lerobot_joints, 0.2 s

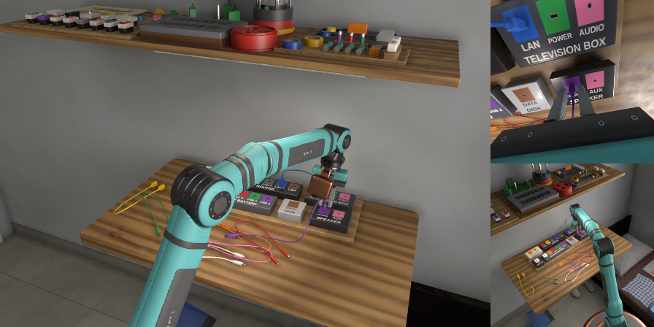R joints 8 24 74 -4 89 157, 858 -124 80, -15 -4 -99, 27 -96 0, 21. Base. Camera -248 -594 864, 71 52 -48, 59 -81 1
{"j1.pos": 7.8, "j2.pos": 24.3, "j3.pos": 74.3, "j4.pos": -3.5, "j5.pos": 89.5, "j6.pos": 157.0, "grip.pos": 19, "forward.pos": 0.0, "left.pos": 0.0, "turn_left.pos": 0.0}

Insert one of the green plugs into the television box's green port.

{"j1.pos": 7.8, "j2.pos": 24.5, "j3.pos": 73.8, "j4.pos": -3.6, "j5.pos": 89.9, "j6.pos": 157.0, "grip.pos": 24, "forward.pos": 0.0, "left.pos": 0.1, "turn_left.pos": 0.0}
